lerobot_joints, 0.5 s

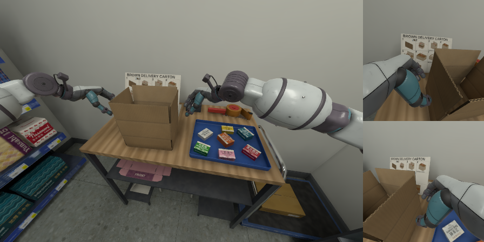R joints 103 53 -72 116 61 -54 83, 748 -66 205, 3 61 -79, 100 -6 0, 57, tips 21 18 153, 30 95 154, 6 96 154. L joints 106 70 -75 98 104 -46 30, 780 319 206, -4 -61 -79, -100 7 0, 59, tips 21 -16 153, 30 -96 155, 6 -96 155. Torso joints 429. Base. Camera 226 -5 534, 79 -4 -61, -6 -100 0
{"right_j1.pos": 102.8, "right_j2.pos": 53.2, "right_j3.pos": -71.5, "right_j4.pos": 115.9, "right_j5.pos": 60.8, "right_j6.pos": -54.0, "right_j7.pos": 83.0, "right_grip.pos": 48, "right_thumb_x.pos": 21.4, "right_thumb_y.pos": 18.4, "right_thumb_z.pos": 153.0, "right_index_x.pos": 29.7, "right_index_y.pos": 95.4, "right_index_z.pos": 154.5, "right_middle_x.pos": 5.8, "right_middle_y.pos": 95.9, "right_middle_z.pos": 154.2, "left_j1.pos": 106.3, "left_j2.pos": 70.2, "left_j3.pos": -75.4, "left_j4.pos": 98.2, "left_j5.pos": 103.7, "left_j6.pos": -45.6, "left_j7.pos": 30.2, "left_grip.pos": 50, "left_thumb_x.pos": 21.3, "left_thumb_y.pos": -16.3, "left_thumb_z.pos": 153.4, "left_index_x.pos": 29.6, "left_index_y.pos": -95.5, "left_index_z.pos": 154.7, "left_middle_x.pos": 5.6, "left_middle_y.pos": -95.9, "left_middle_z.pos": 154.5, "t1.pos": 428.6, "forward.pos": 0.0, "left.pos": 0.0, "turn_left.pos": 0.0}

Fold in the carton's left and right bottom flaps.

{"right_j1.pos": 105.9, "right_j2.pos": 48.1, "right_j3.pos": -70.0, "right_j4.pos": 122.7, "right_j5.pos": 49.5, "right_j6.pos": -69.6, "right_j7.pos": 106.4, "right_grip.pos": 52, "right_thumb_x.pos": 21.5, "right_thumb_y.pos": 16.3, "right_thumb_z.pos": 152.8, "right_index_x.pos": 29.7, "right_index_y.pos": 98.7, "right_index_z.pos": 154.4, "right_middle_x.pos": 5.8, "right_middle_y.pos": 99.3, "right_middle_z.pos": 154.2, "left_j1.pos": 108.5, "left_j2.pos": 65.9, "left_j3.pos": -72.1, "left_j4.pos": 94.6, "left_j5.pos": 108.9, "left_j6.pos": -51.5, "left_j7.pos": 26.6, "left_grip.pos": 52, "left_thumb_x.pos": 21.5, "left_thumb_y.pos": -17.2, "left_thumb_z.pos": 153.4, "left_index_x.pos": 29.6, "left_index_y.pos": -99.9, "left_index_z.pos": 154.4, "left_middle_x.pos": 6.1, "left_middle_y.pos": -99.5, "left_middle_z.pos": 154.2, "t1.pos": 429.0, "forward.pos": 0.2, "left.pos": 0.1, "turn_left.pos": 0.0}
